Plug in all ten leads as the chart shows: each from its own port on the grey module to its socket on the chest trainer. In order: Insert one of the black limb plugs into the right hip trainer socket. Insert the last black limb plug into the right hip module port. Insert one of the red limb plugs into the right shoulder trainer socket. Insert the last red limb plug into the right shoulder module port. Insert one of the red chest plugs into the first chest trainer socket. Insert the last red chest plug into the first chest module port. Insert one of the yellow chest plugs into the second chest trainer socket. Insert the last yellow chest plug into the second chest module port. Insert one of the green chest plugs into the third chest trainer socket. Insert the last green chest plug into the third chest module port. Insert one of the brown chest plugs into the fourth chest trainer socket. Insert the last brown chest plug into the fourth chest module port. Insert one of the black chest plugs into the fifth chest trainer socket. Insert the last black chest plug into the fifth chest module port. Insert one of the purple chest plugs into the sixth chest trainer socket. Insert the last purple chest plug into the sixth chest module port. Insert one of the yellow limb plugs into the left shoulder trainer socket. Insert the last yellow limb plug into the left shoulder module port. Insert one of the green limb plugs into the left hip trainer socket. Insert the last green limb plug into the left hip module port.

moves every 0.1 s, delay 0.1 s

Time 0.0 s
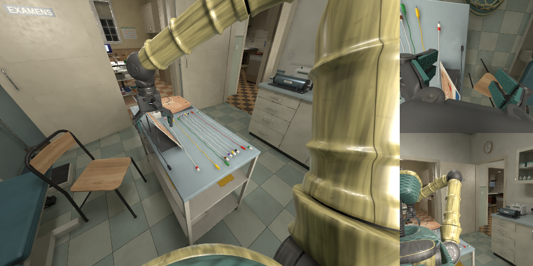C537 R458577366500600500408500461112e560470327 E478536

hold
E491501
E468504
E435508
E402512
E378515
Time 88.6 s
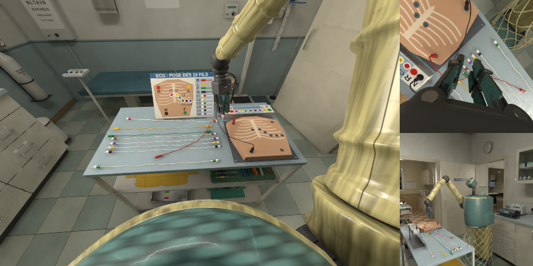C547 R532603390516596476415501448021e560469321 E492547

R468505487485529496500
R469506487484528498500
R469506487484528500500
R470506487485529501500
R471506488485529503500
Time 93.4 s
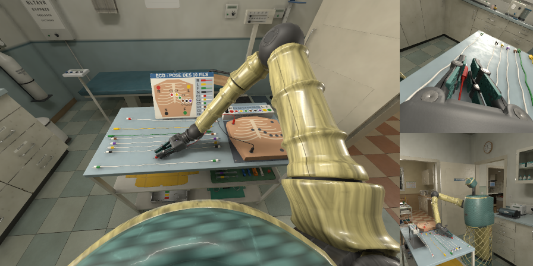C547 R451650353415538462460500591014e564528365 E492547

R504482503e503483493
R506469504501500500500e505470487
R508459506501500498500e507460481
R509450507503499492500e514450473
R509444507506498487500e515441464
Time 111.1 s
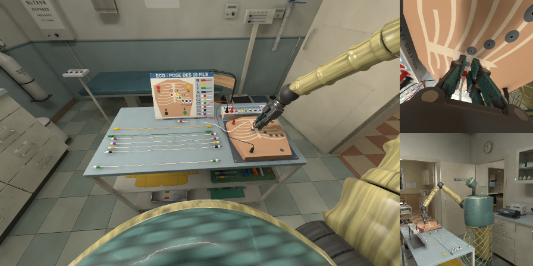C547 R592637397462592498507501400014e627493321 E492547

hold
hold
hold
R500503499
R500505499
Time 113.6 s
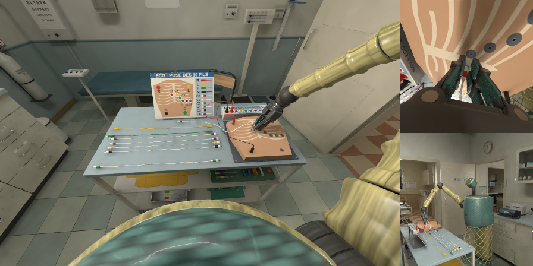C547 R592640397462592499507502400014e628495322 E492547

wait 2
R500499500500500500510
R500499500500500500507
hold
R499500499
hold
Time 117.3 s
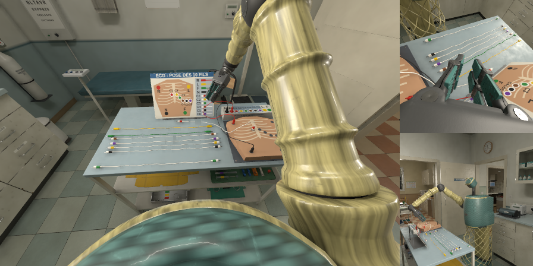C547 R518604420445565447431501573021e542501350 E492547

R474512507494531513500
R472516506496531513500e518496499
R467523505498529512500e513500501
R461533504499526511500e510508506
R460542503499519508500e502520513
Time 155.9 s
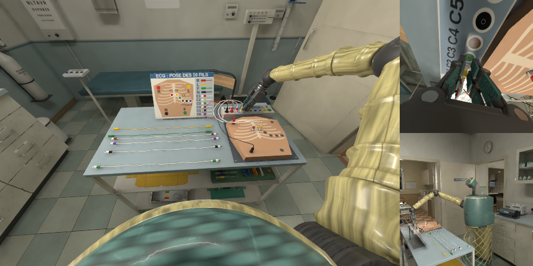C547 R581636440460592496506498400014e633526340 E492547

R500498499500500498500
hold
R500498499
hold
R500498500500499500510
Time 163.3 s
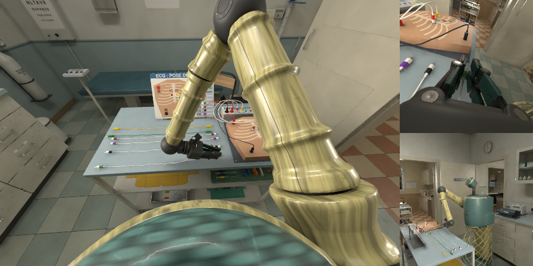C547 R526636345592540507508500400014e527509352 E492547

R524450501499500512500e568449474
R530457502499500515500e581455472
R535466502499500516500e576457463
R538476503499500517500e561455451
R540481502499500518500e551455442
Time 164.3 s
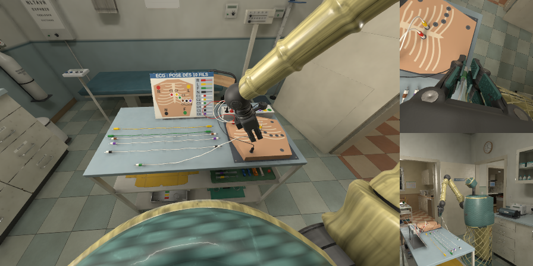C547 R569608349547588503507499400014e594463303 E492547

R533499502500500512500e527497466
R523500503500500508500e517499478
R520501501499500508500e499493483
R521501499498500509500e466482487
R523500500499500510500e451479491
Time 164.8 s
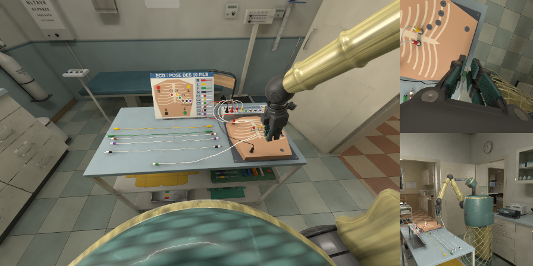C547 R584608349526596502507500400014e608460283 E492547

R527499503499500511500e464486494
R533500504499500513500e488496497
R539502506499500516500e510503499
R542502515499500519500e539513501
R542502525499500521500e562525504
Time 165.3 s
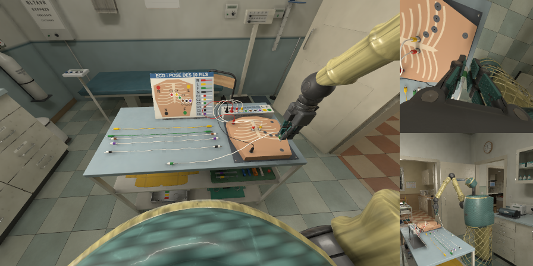C547 R603608352499600500507500400014e597455280 E492547

R532502536499500521500e565533509
R518502543499500518500e558537515
R504501540499500513500e541531517
R495500533500500508500e525523517
R490501532501500505500e514519520
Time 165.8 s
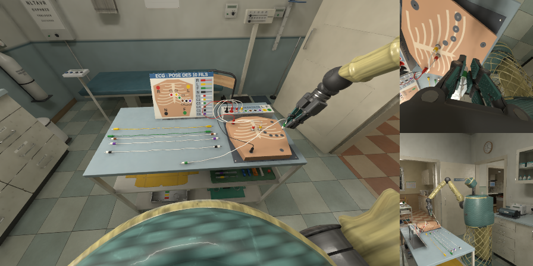C547 R614610372467594497507499400014e626471286 E492547

R489506535501501504500e509520527
R490520537500501503500e506524535
R492536535e505528541
R494543524e506528535
R496541511e507524525
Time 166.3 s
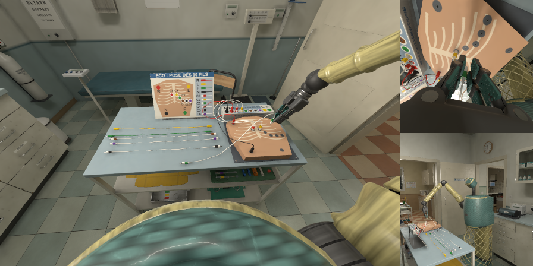C547 R610618390462592496507499400014e631483304 E492547

R498532501e507518516
R499522499e505512510
R499512499e503506505
R499504499e500502501
Re499500500
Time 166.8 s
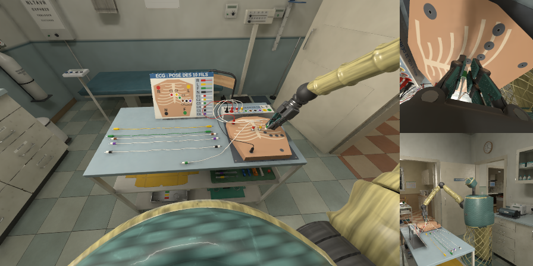C547 R609634393462592497507500400014e634493313 E492547

R499499499
hold
hold
R501503498
R501506497501500500500
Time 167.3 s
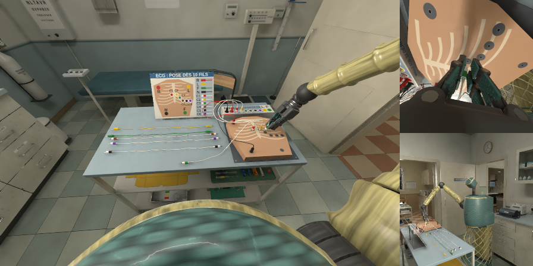C547 R609634393462592497507500400014e634492313 E492547

R501507497
R501507499
R500506500
R499505500
R499504500
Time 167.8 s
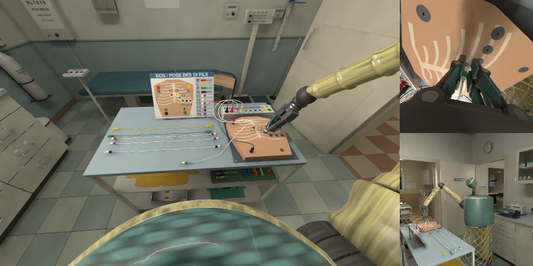C547 R610637392462592498507500400014e636495313 E492547

hold
hold
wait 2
R499503499
R499505499
R499507499
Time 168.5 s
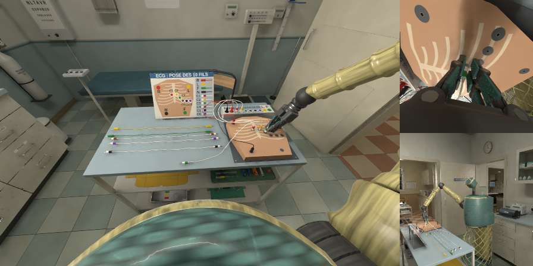C547 R610638392462592498507501400014e636495314 E492547

R499509499
R499511500
R499510500
R500508499500500500500
hold
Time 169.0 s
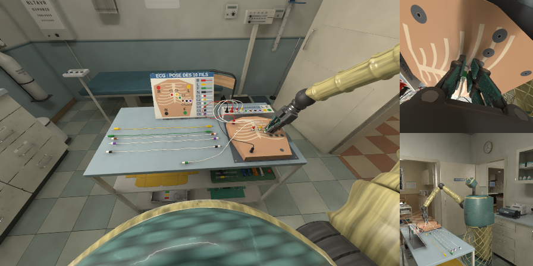C547 R610640392461592498507501400014e638497315 E492547

R500505499
R500502500
R499500500499500497500
R499498500
hold
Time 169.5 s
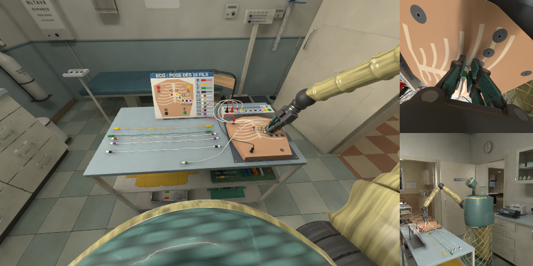C547 R610640392460592498506501400014e637497314 E492547

hold
R500498499500500500510
R500498499500500500507
hold
hold
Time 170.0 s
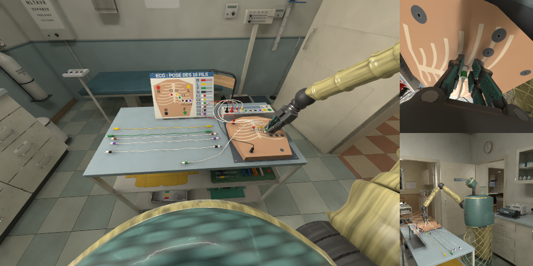C547 R610639392462592498506500400023e636496314 E492547

R500495500
R502486500
R505473500e494484488
R508460500500500498500
R505450499500502495500
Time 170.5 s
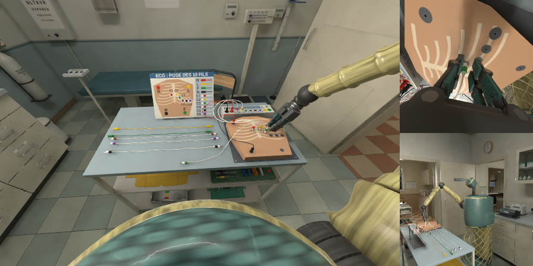C547 R611633392462592498506500400021e635492311 E492547

R496444498500506492500
R482450494499513488500e447451482
R467464491498520484500e435453488
R458479490497525483500e431463495
R459491490496527484500e431473503
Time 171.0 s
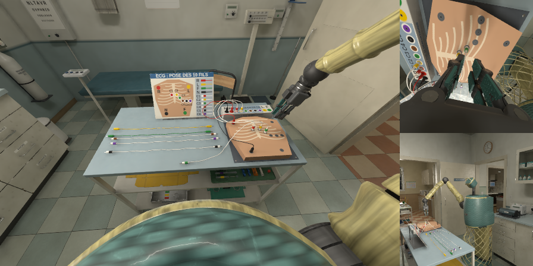C547 R606608389479598503487500401021e613470301 E492547

R463498491494527486500e436483510
R465500492493527487500e441490513
R465501492492528488500e434495516
R465500492491529490500e425499519
R463501492490529491500e425505520
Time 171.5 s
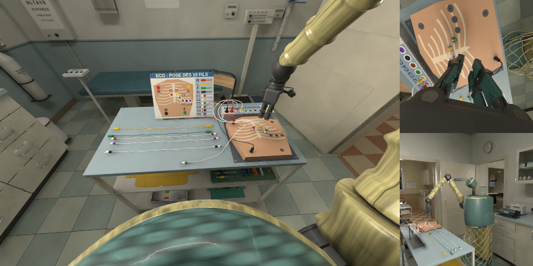C547 R586606384506600496439500421021e577461306 E492547

R464501493489528491500e434511520
R466502493488528493500e448515520
R467502493487528494500e466516520
R467503492486529496500
R468503493486529497500
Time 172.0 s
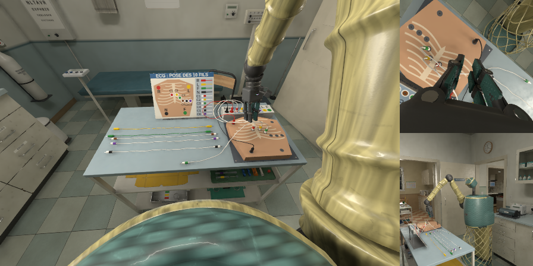C547 R569607380513595473409500459021e544466316 E492547

R469503493486528499500
R470503492486529501500
R471504492485529502500
R472504492486529504500
R473505491487529505500
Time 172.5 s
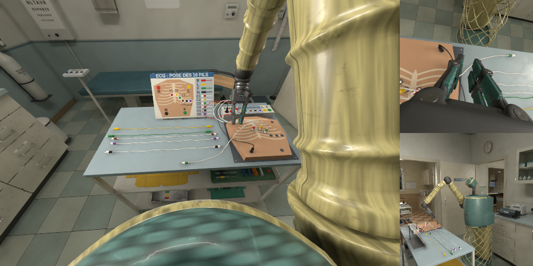C547 R549609375491583445402501517021e537475326 E492547

R474504490487529507500e518509513
R475504489488529509500
R475505489489529510500
R476506488490529511500
R476508487491530512500e534502505
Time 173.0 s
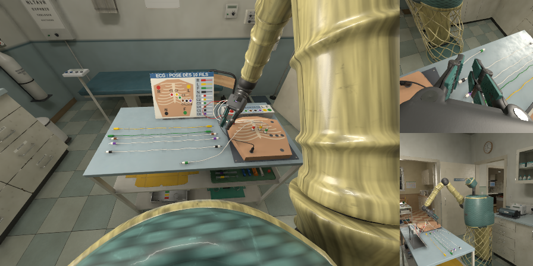C547 R536612370455568442421500561021e546479332 E492547

R475510485492530512500e535502504
R473513483494530513500e539503504
R469517480496528512500e540508507
R464524475497525511500e536515513
R460530472499519508500e525524521
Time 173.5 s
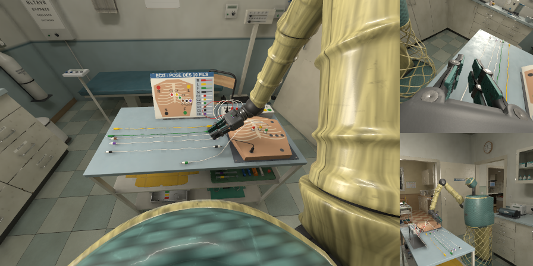C547 R519619361415544472469500595021e564481335 E492547

R460535472500510504500e507530526
R463536474e494533528
R468534476501501501500e489533526
R475529480
R482521485
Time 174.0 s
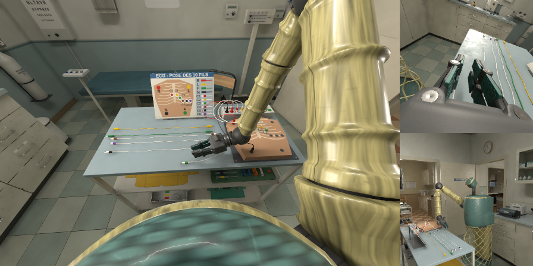C547 R500636347408537486486501599021e566498349 E492547

R490512492
R496505497
R499501499
hold
hold
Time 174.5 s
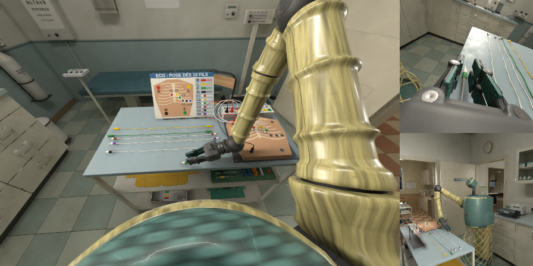C547 R493644342408537487486500599021e564504354 E492547

R498503501500498499500
R495507502500497499500
R494508501500497500500
R494507500
R494507501e492506505
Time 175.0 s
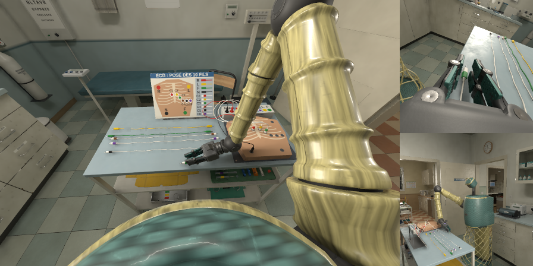C547 R492647342409537483482500598021e562506355 E492547

R494507500
R495507500
R497507500
R499504500
hold
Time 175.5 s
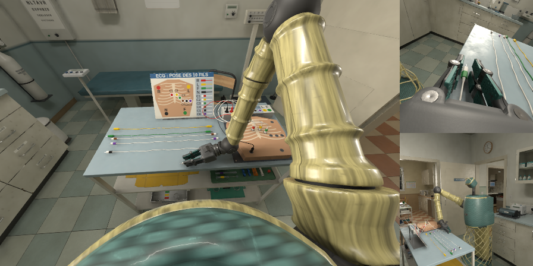C547 R489650342409537483482500598021e559510357 E492547

R499502500500500499479
hold
hold
hold
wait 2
R501493502
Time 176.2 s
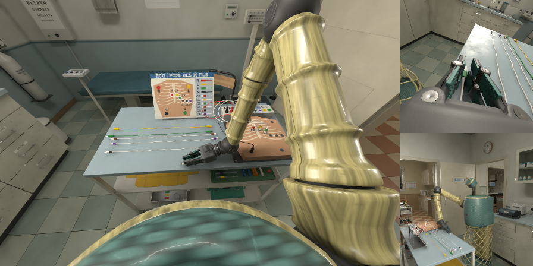C547 R489650342409537483482501598014e559510358 E492547

R503483504
R505471505501500499500e502468480
R507461506501500498500e504458472
R507454508501499493500e522448461
R506450509502498489500e539444451
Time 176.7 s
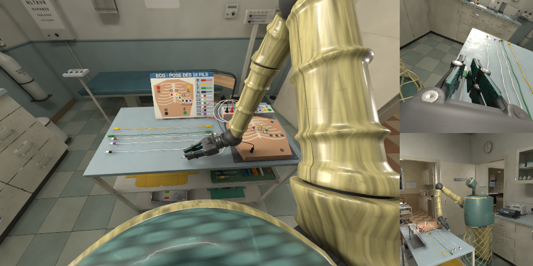C547 R492636345410541484483500598014e561498349 E492547

R507451509503496485500e530444444
R507454510505492481500e504446440
R506458512506487479500e481451442
R508462514507482478500e467461448
R512467516508478479500e461471458
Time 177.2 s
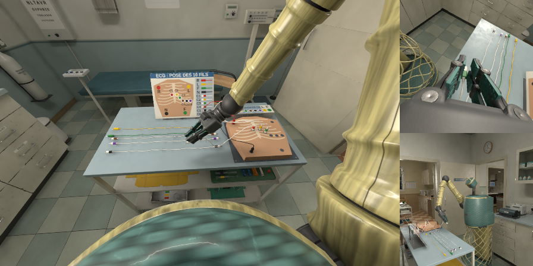C547 R496611351430568478468499595014e569468320 E492547

R515474517509475481500e454480467
R516479517510473483500e451487474
R516484517511473485500e456492479
R518487517512472487500e465495482
R522491517513472489500e474496485
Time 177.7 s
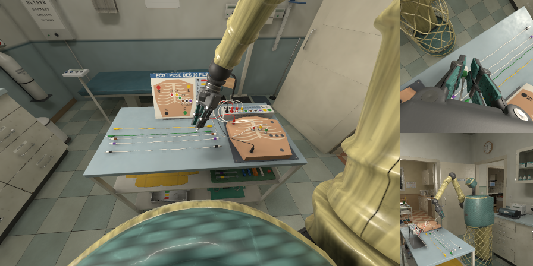C547 R504599359465589470432498573014e547458301 E492547

R523493518514472490500
R523496519516473491500
R524499519517473493500
R526501519517472495500
R528502519517472497500
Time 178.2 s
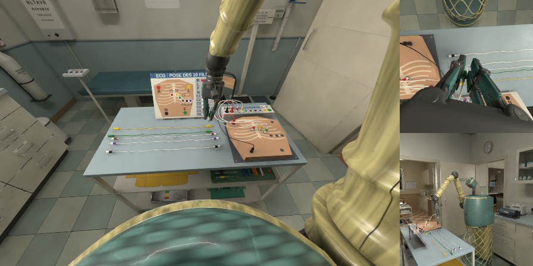C547 R517595371495599489403497524014e541455294 E492547

R528502520517473499500
R528502520518473500500
R529502522518473502500
R530503523516472504500
R532503524513471505500e570509511
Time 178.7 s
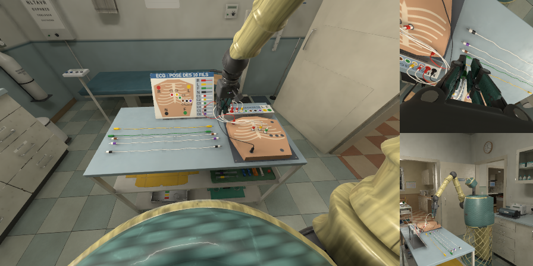C547 R531595381493598517403497477014e559453292 E492547

R533503527511470506500e570515513
R532501529508469505500e571522516
R533501530505469504500e571529518
R533500531503469502500e569536521
R533500532501468501500e565542523
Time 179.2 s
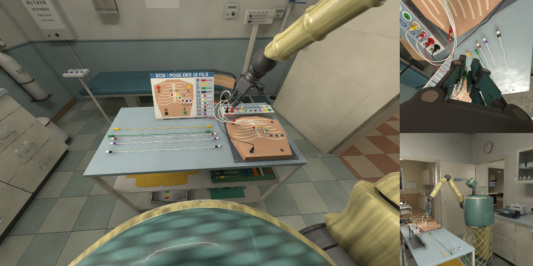C547 R548596396471593523431497428014e598463300 E492547

R532499534500468500500
R533499536500469500500
R536498539500470500500
R539499542500473500500
R541501544501480500500e507533532
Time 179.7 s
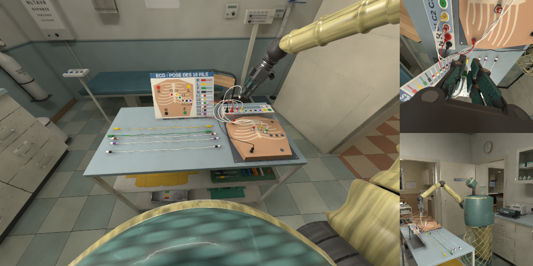C547 R568595418462593501490496401014e625487314 E492547

R541506543501488500500e499529531
R537518539501494500500
R531534532
R522548522
R511554512
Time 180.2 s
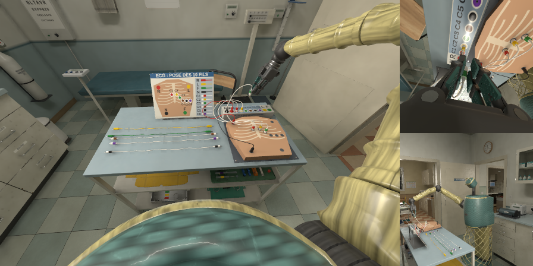C547 R588605439462592494507497400014e628506331 E492547

R502549504
R498540500
R497529498
R498519499
R499508499
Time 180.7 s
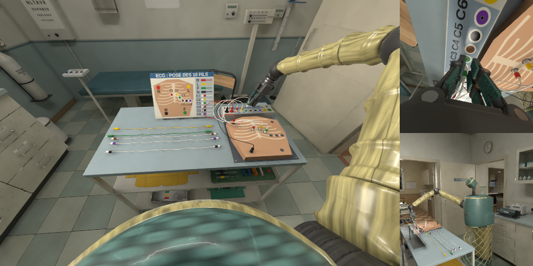C547 R590628441462592495507497400014e628518339 E492547

R499502499
hold
hold
hold
R498503499
R498506498499500499500
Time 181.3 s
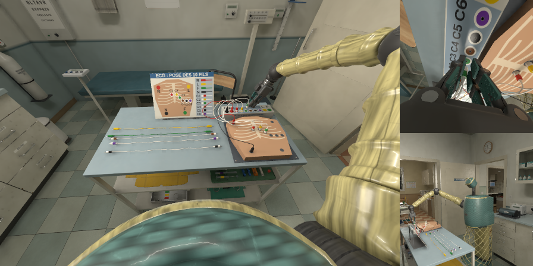C547 R590629441462592495507497400014e628519339 E492547

R498507498
R499507499500500500500
R500506499
R500505500
R499504500
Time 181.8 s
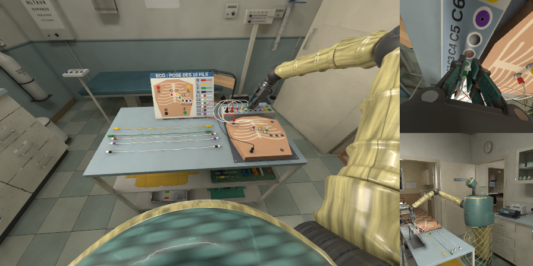C547 R590633440462593495507497400014e628520340 E492547

hold
hold
R500504499
R500507499
R500508499
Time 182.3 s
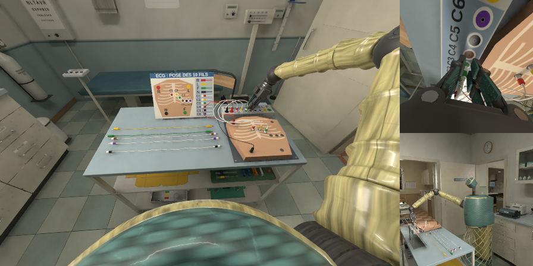C547 R590633441462592495507497400014e628521341 E492547

R500509499
R500510499
R500511499
R500509499499500500500
hold
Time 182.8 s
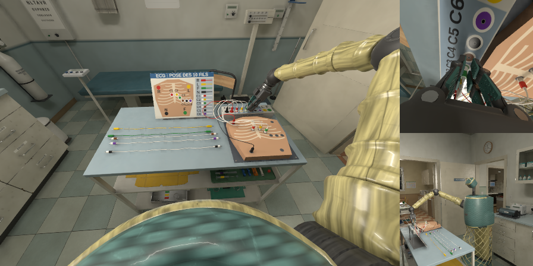C547 R590636441462592495507497400014e629522341 E492547

R500505499
R500502499
R500499499500500498500
R499498499500500498500
R500497499
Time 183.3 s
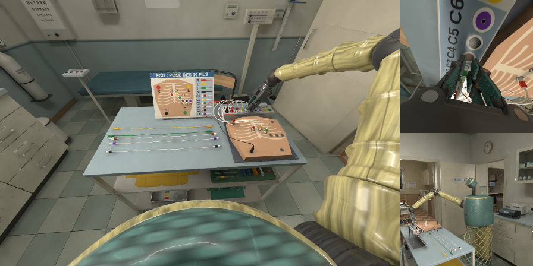C547 R590635440461592495506497400014e629522341 E492547

hold
hold
R499499499
R499499499500500500500
hold
hold
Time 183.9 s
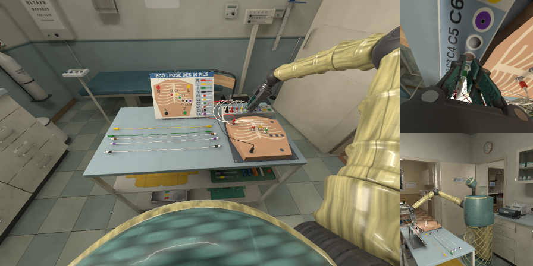C547 R590635440463593495506497400014e628521341 E492547

R499499500500500500500
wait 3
R499499499500500500510
R499499499500500500507
hold
R500500500
R501498500
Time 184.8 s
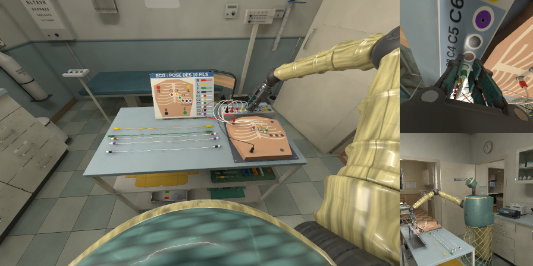C547 R590635440463593495506497400021e628521341 E492547

R502488500
R504476500
R507462500
R507451499
R502444495499499500500
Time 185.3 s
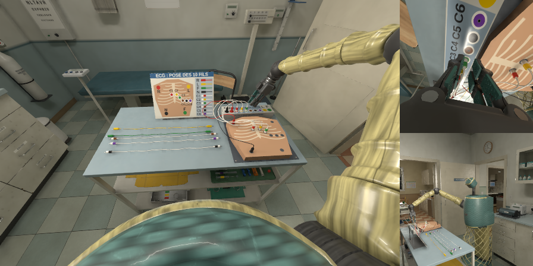C547 R592623440462593495506498400021e629517338 E492547

R491444489499499499500
R471456481500499495500
R455472474501498490500
R450486473501497484500e456455492
R451494475501497479500e445457497
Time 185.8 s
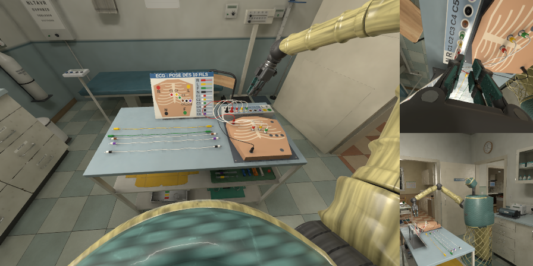C547 R582602433469595496508498400021e623498328 E492547

R450498475502497475500e440462500
R447499473502498472500e440470502
R445499472503498471500e441480505
R444500473504497470500e441488509
R444501473504497470500e443497515
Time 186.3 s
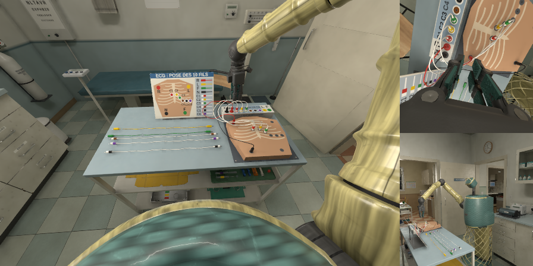C547 R552600416522598501511498401021e593480328 E492547

R444503472503498471500e445507520
R446508473503499471500e446518527
R448515474504499471500e445530534
R453525477504499473500e435534531
R461533480503499474500e421533523
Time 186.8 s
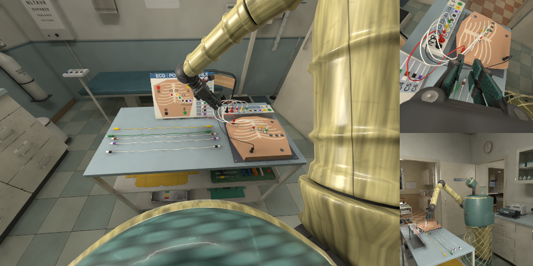C547 R523605401569572510514499401021e562486340 E492547

R468539483503499476500e416537517
R475549487503500479500e422546516
R483556491502500483500e436552516
R489554494501500490500e459549516
R494546495501500495500e484543518
